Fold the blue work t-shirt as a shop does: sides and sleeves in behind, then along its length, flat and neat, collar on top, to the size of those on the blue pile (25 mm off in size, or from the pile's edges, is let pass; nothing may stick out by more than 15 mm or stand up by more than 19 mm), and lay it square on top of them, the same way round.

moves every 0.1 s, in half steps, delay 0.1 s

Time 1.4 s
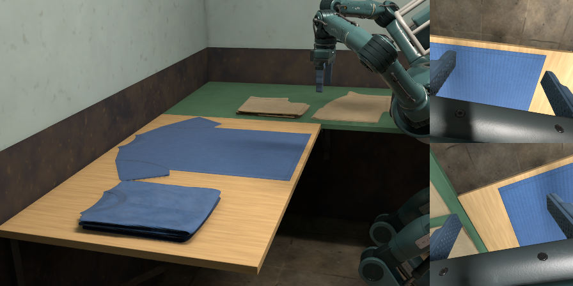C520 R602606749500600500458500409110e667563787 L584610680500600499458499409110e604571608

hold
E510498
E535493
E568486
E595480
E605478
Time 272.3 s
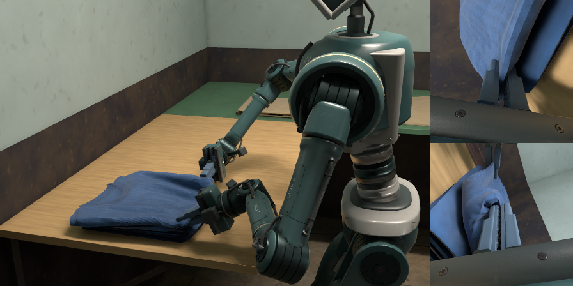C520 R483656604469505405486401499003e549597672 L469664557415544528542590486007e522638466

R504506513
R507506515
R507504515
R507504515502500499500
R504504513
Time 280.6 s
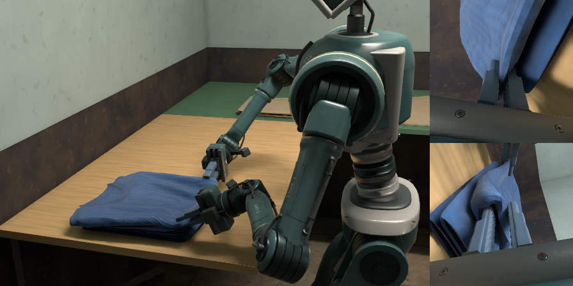C520 R486659605470518406488402485018e550593674 L469664557415544528542590486007e522638466

R503508501505500496495
R503506501506500498495
R500504500506500498500
R500502500
hold
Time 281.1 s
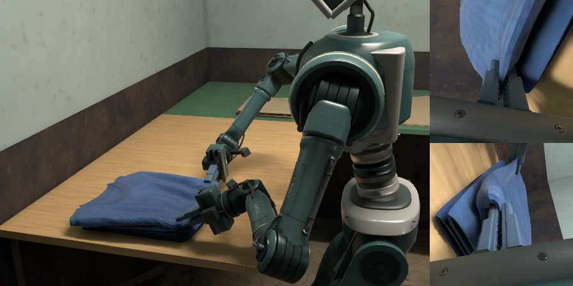C520 R486661605471524408486403479004e550591674 L469664557415544528542590486007e522638466

R501500502501500502490
R500500506
R499502511501500502500
R500502513501500504500
R500502513
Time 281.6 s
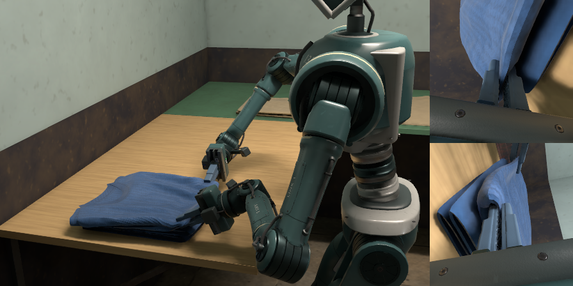C520 R486661607470524408487403479004e550591674 L469664557415544528542590486007e522638466

R498502513501500504500
R498502513503500503500
R500502513503500503500
R500502515501500504500
R500502515
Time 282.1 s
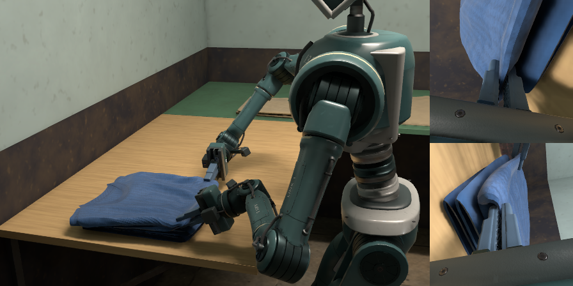C520 R486662610470525408490403477004e551591675 L469664557415544528542590486007e522638466

R499502511501500502500
R500502506501500502510
R499498503501500502508
R500492500500500500515
R499490498
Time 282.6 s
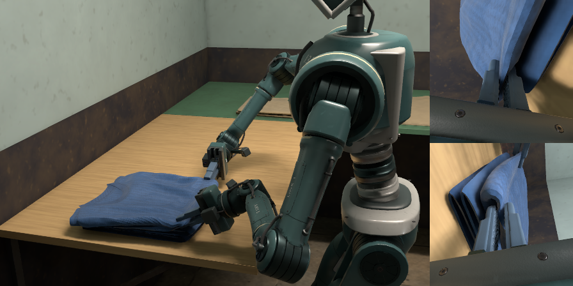C520 R486662613469524408493403477013e552591675 L469664557415544528542590486007e522638466

R499492498500500500511
R499492498
R499492498
R501494502
R502498508
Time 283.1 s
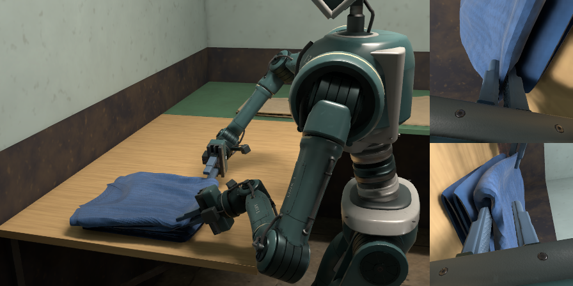C520 R486660612469524408492403477028e552590675 L469664557415544528542590486007e522638466

R502498514
R503498518500500500504
R502498520
R503498522500502500503
R500496521
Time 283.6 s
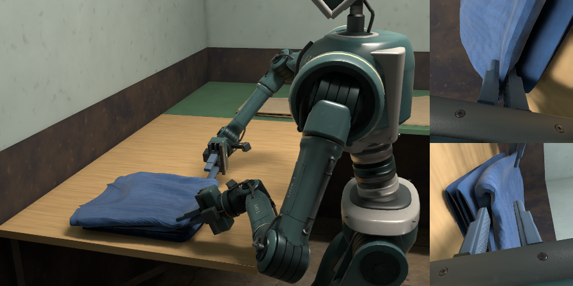C520 R486659616469524408492403477032e553589676 L469664557415544528542590486007e522638466

R500494519500504500500
R498492520
R498490520500502500500
R498492515500502500500
R499494509500502500503
